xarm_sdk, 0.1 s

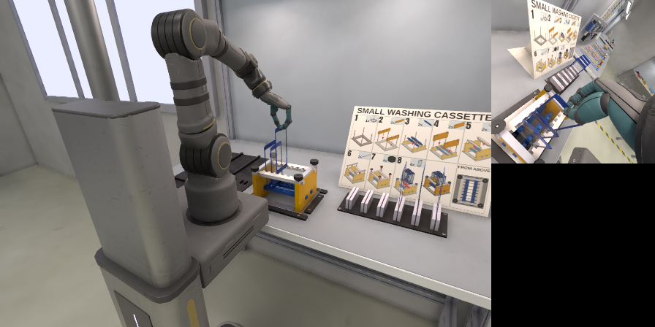R 361 -46 251, 4 4 -100, 11 -99 -3, 0, tips 14 35 103, 18 45 103, 3 43 101. Base. Camera -394 -447 502, 74 54 -40, 56 -82 -8
arm.set_servo_cartesian([360.5, -45.5, 251.0, -178.1, -2.6, 6.4])
arm.set_gripper_position(0)
arm.move_thumb(14.1, 34.8, 103.1)
arm.move_index(17.6, 44.6, 103.3)
arm.move_middle(3.2, 43.4, 101.1)
base.move(0.0, 0.0, 0.0)

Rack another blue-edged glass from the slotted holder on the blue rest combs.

arm.set_servo_cartesian([360.8, -45.5, 221.7, -178.1, -2.7, 6.4])
arm.move_thumb(14.8, 43.0, 100.6)
arm.move_index(17.2, 39.3, 101.1)
arm.move_middle(3.3, 40.5, 100.1)
base.move(0.1, -0.2, 0.0)
